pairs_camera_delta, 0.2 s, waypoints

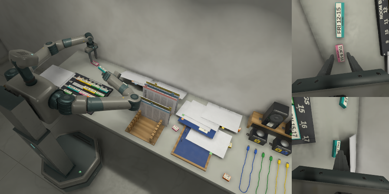R -224 -143 1806, 29 7 95, 52 -85 -10, 0. L -526 -382 2011, -2 64 77, -59 61 -52, 54. Base. Camera 1387, 2 -63 -77

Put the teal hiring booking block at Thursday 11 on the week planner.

R: position x=-2 y=+6 z=+7 rotation rx=+0.0 ry=-0.1 rz=-0.1 | L: position x=+0 y=-1 z=+0 rotation rx=+0.1 ry=-0.1 rz=+0.0 | base forward=+0 left=+0 turn_left=+0.0
